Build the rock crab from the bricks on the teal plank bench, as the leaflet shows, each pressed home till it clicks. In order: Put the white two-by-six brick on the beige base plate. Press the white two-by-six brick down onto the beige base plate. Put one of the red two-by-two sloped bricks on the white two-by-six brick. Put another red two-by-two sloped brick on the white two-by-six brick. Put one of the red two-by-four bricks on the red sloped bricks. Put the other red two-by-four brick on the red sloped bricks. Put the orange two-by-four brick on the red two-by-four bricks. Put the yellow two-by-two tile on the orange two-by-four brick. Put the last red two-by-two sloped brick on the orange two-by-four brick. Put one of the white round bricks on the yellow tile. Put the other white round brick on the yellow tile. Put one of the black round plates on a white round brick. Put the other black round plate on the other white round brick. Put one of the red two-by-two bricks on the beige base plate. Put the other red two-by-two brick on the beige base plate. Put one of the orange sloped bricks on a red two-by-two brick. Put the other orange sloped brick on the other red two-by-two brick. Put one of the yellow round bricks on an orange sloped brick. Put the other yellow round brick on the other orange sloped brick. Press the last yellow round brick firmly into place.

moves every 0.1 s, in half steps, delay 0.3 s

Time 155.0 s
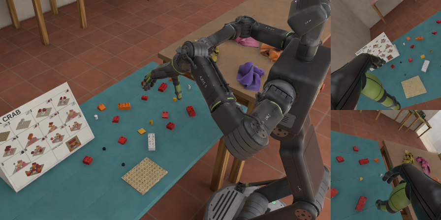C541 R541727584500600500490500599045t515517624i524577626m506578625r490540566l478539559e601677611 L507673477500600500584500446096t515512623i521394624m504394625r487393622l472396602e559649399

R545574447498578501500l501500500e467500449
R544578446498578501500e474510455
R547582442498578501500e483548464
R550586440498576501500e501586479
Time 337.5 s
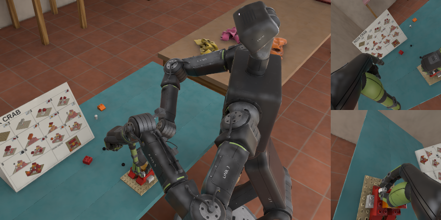C541 R489774467499600499413499451007t515534624i524556626m506557625r490542556l478542551e521703554 L474708437500600500576500435071t515512623i515395624m506456574r490460566l478460559e532678360

R503504501
R503508501
R504508503
R504506503
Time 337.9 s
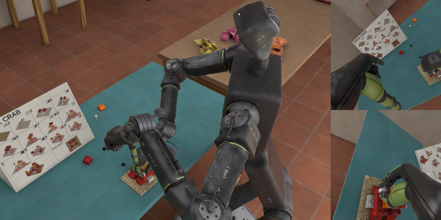C541 R489774467499600499413499451006t515535624i525555625m506557625r490543556l478542551e521703554 L474708437500600500576500435071t515512623i515395624m506456574r490460566l478460559e532678360

hold
R503506501
hold
hold
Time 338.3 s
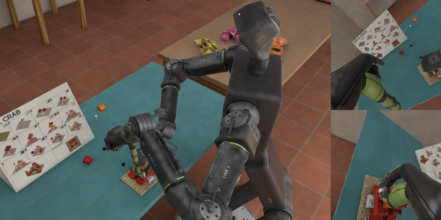C541 R489775467499600499413499451006t515535624i525555625m506557625r490543556l478542551e521704554 L474708437500600500576500435071t515512623i515395624m506456574r490460566l478460559e532678360

hold
Rt502516495i498494498
R504506503
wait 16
Rt503516494
hold
hold
hold
hold
hold
hold
R501498502t502511497i498496498m499495498
R501496502t500503500i500499500m500499500
Rt500498500i500501500m500501500
Rt500497500i500503500m501504500
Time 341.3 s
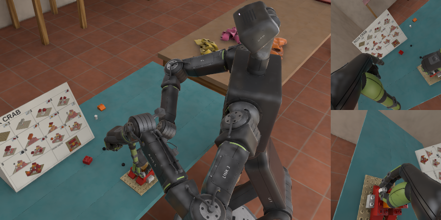C541 R489775467499600499413499451006t515535624i525555625m506557625r490543556l478542551e521704554 L474708437500600500576500435071t515512623i515395624m506456574r490460566l478460559e532678360

Rt500494500i501509500m500508500r500500501l500500501
Rt500492500i501512500m500510500r500497503l501498503
Rt500496500i499509500m500506500r500497504l501497504
R503498501t500499500i498504500r500500505l500499504
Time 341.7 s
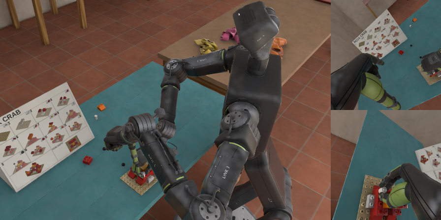C541 R489775467499600499413499451012t515532624i525557625m506560625r490543556l478542551e521704554 L473708437500600500576500435071t515512623i515395624m506456574r490460566l478460559e532678360

Ri499500500r500500504l500500503
Rl500500503
Ri500499500r500500502
Rr500500502
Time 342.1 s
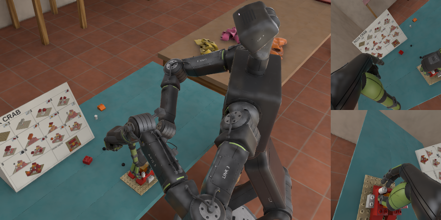C541 R489775467499600499413499451026t515526624i524568625m506567625r490540560l478540555e521704554 L474708437500600500576500435071t515512623i515395624m506456574r490460566l478460559e532678360

R503490501t500496500i500504500m500504500r500500502l501500501
R503476501i500504500r500500502l501500501
R501456506500502500500m500503500r500500502
R497438515500508500500l500500501
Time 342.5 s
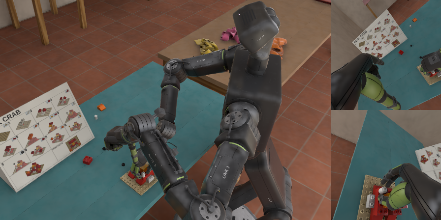C541 R489775467499600499413499451026t515526624i524567626m506568625r490541564l478540558e521704554 L474708437500600500576500435071t515512623i515395624m506456574r490460566l478460559e532678360

R485436532500516500500
R471454562500524500500
R459476586500534500500
R451494602500542500500
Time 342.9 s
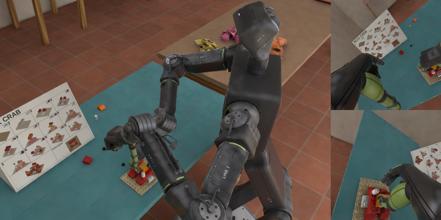C541 R488763471499600499410499457033t515523624i524571626m507571625r490541566l478539559e519697558 L474708437500600500576500435071t515512623i515395624m506456574r490460566l478460559e532678360

R448506608500544500500
R448514608502546499500
R450516607502546499500
R450516607500542500500
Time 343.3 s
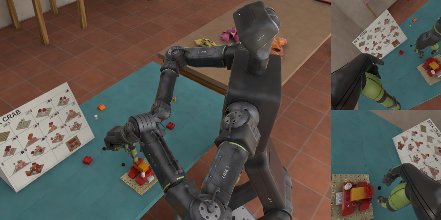C541 R477761492499600499401499485033t515523624i524571626m507571625r490541566l478539559e523695569 L473708437500600500576500435071t515512623i515395624m506456574r490460566l478460559e532678360

R448516608500534500500
R448518608500524500500
R449518610500514500500
R449516610
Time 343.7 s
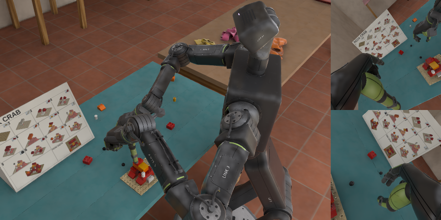C541 R467765512500600500401500513033t515523624i524571626m507571625r490541566l478539559e526696575 L473708437500600500576500435071t515512623i515395624m506456574r490460566l478460559e532678360

R448514608
R449516605
R451516602
R457512592
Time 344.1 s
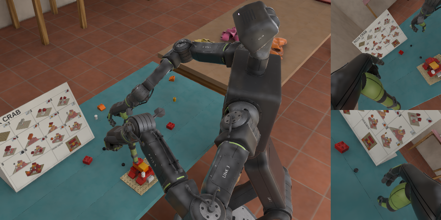C541 R455769536500600500402501522033t515523624i524571626m507571625r490541566l478539559e531695582 L473708437500600500576500435071t515512623i515395624m506456574r490460566l478460559e532677360

R467510576
R477506552
R488502529
R496500513
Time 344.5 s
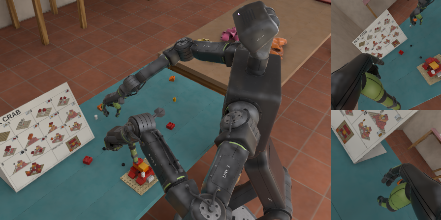C541 R444773557500600500402500522033t515523624i524571626m507571625r490541566l478539559e532694585 L473708437500600500576500435071t515512623i515395624m506456574r490460566l478460559e533677359

hold
hold
hold
hold
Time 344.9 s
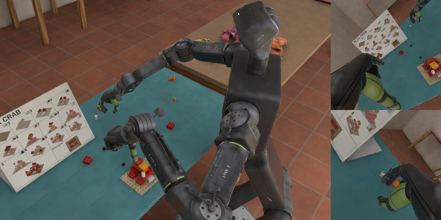C541 R442774563500600500402500522033t515523624i524571626m507571625r490541566l478539559e532695584 L474708437500600500576500435071t515512623i515395624m506456574r490460566l478460559e533677359

hold
R504498498
hold
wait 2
B501500500
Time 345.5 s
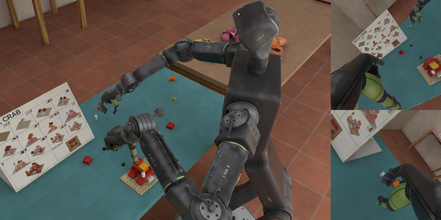C541 R442774563500600500402500522033t515523624i524571626m507571625r490541566l478539559e532695584 L474708437500600500576500435071t515512623i515395624m506456574r490460566l478460559e533677359

B509500500
B522500500
B533500501
B538500501
B536500501
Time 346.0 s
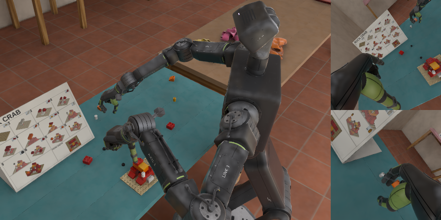C541 R440773563499600500402499522033t515523624i524571626m507571625r490541566l478539559e531695585 L472707437500600500576500435071t515512623i515395624m506456574r490460566l478460559e531677360

B526500501
B513500500
hold
hold
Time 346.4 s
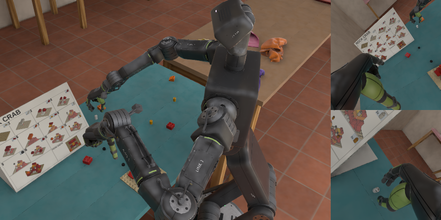C541 R423775567501600500402501521033t515523624i524571626m507571625r490541566l478539559e516695588 L454709441501600500576499436071t515512623i515395624m506456574r490460566l478460559e517678364

hold
hold
hold
hold
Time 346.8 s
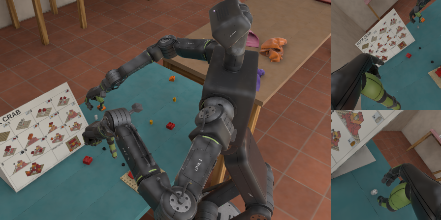C541 R424773567499600500402499521033t515523624i524571626m507571625r490541566l478539559e513695589 L456707441500600500577500436071t515512623i515395624m506456574r490460566l478460559e515677364

hold
hold
hold
R503498501
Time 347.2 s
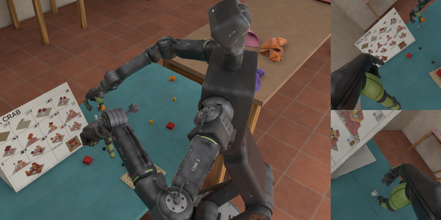C541 R422774567500600500402500521033t515523624i524571626m507571625r490541566l478539559e513695589 L454708441501600500576499436071t515512623i515395624m506456574r490460566l478460559e514678364

hold
R500504500
R501508502
R501510502
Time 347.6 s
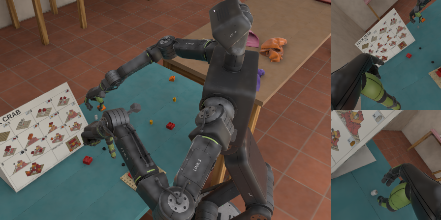C541 R423774567500600500402500521033t515523624i524571626m507571625r490541566l478539559e513695589 L455708441500600500576500436071t515512623i515395624m506456574r490460566l478460559e514677364

R501512502
R501510502
hold
hold
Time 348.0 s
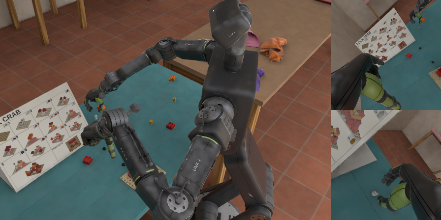C541 R422776567500600500402500521033t515523624i524571626m507571625r490541566l478539559e512696588 L455708441500600500576500436071t515512623i515395624m506456574r490460566l478460559e514677364

hold
hold
hold
R504496503
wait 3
R504508498
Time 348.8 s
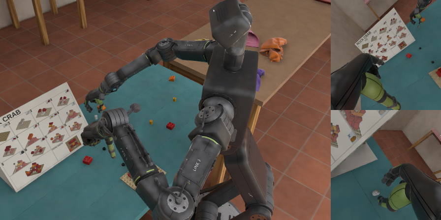C541 R422777567500600500402500521033t515523624i524571626m507571625r490541566l478539559e512697587 L455708441500600500576500436071t515512623i515395624m506456574r490460566l478460559e514677364

R505520497
R505532497
R504534498
R504528498
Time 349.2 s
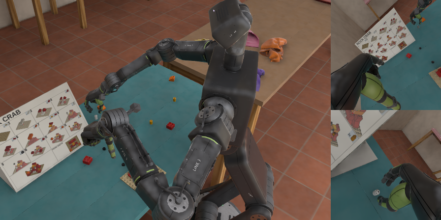C541 R422778567500600500402500521033t515523624i524571626m507571625r490541566l478539559e512697587 L455708441500600500576500436071t515512623i515395624m506456574r490460566l478460559e514677364

R503518501
hold
R503502501
hold
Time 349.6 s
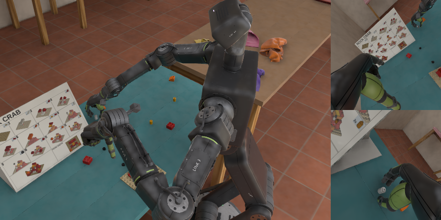C541 R422786567500600500402500521033t515523624i524571626m507571625r490541566l478539559e512702584 L455708441500600500576500436071t515512623i515395624m506456574r490460566l478460559e514677364

hold
R503496501
Rt500504500i500495500m500495500
R503496501502500499500i500494500
Rt500504500i500494500m500495500
R504496498t500504500i500494500m500495500
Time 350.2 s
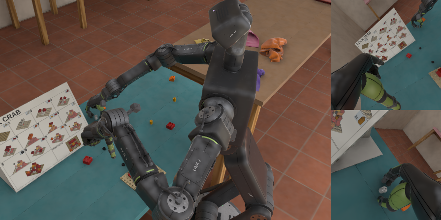C541 R422786567500600500402500521033t515523624i524570626m507571625r490541566l478539559e512702583 L455708441500600500576500436071t515512623i515395624m506456574r490460566l478460559e514677364

Ri500494500m500495500
Rt500503500i500494500m500495500
Rt500504500i500494500m500495500
Ri500494500m500495500
